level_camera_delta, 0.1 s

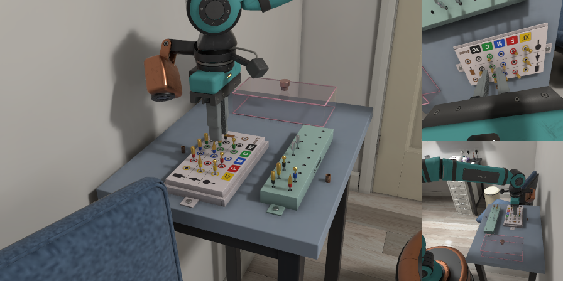R -4 380 753, 0 100 0, -43 0 -90, 17. Camera 442, -2 47 88, 100 5 0

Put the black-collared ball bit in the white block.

R519478485500500500500
